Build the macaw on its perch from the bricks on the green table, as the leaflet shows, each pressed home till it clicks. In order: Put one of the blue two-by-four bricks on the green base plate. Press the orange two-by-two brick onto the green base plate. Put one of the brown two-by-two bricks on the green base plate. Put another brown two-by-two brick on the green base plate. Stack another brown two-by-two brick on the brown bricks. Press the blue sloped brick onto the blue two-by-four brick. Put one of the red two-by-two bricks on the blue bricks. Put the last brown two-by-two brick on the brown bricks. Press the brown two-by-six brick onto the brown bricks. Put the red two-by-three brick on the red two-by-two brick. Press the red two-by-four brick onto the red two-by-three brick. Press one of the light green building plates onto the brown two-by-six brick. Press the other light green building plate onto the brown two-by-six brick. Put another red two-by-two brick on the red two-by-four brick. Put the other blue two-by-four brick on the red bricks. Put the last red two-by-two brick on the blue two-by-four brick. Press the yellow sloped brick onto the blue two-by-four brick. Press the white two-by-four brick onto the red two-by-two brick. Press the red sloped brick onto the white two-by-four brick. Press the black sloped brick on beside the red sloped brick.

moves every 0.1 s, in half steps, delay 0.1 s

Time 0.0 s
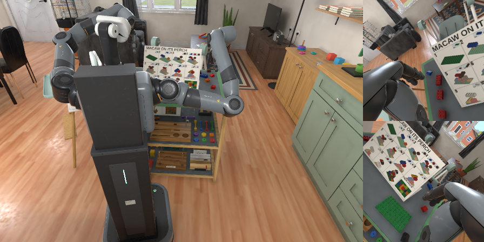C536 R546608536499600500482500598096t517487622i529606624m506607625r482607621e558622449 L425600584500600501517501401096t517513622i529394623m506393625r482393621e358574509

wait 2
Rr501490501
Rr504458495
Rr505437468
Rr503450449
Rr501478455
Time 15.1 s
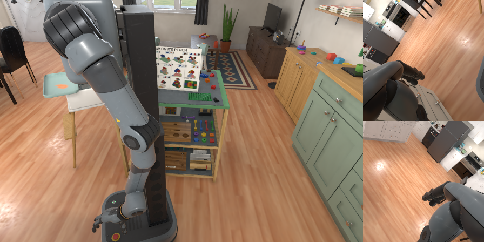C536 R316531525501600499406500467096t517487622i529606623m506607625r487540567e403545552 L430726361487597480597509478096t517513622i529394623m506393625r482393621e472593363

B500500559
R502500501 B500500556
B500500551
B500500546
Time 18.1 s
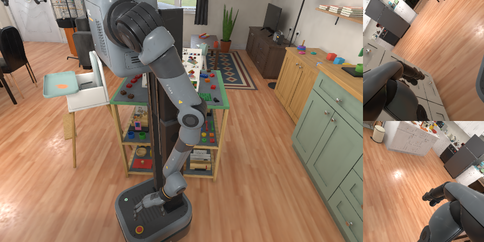C536 R324531517501600500415501448096t517487622i529606623m506607625r487540567e401545559 L469726380491597478600509498096t517513622i529394623m506393625r482393621e512593391

L502500501 B432503448
R506498501 B430504447
B429504447
B428504446
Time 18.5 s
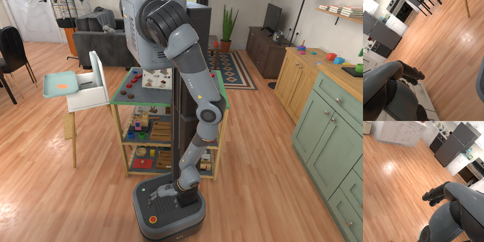C536 R362531551501600499408500462096t517487622i529606623m506607625r487540567e445545580 L484726393488597479598509483096t517513622i529394623m506393625r482393621e528593397

B428504448
B430504448
B432504449
B435503453
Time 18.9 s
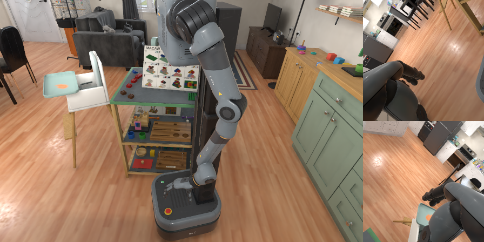C536 R408531579500600499403500478096t517487622i529606623m506607625r487540567e495545595 L502726403484597482594509467096t517513622i529394623m506393625r482393621e546593400

B439503456
B443503458
B450502462
R497500498 L498500499 B456502468
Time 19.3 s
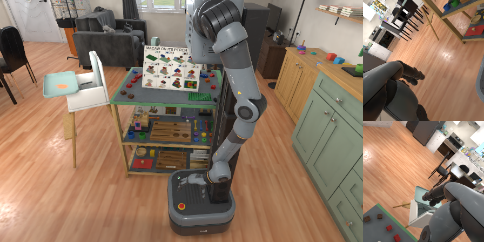C536 R451531597500600499400500492096t517487622i529606623m506607625r487540567e538545600 L519726410482597484588509454096t517513622i529394623m506393625r482393621e562593401

B462501472
B469501477
R492500497 B477501484
L498500499 B484501489
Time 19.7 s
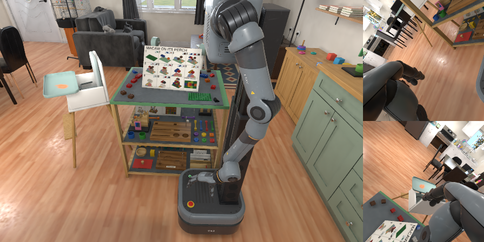C536 R479531605500600499400500500096t517487622i529606623m506607625r487540567e566545601 L530726412480597486584509446096t517513622i529394623m506393625r482393621e572593400

B492501494
hold
hold
hold
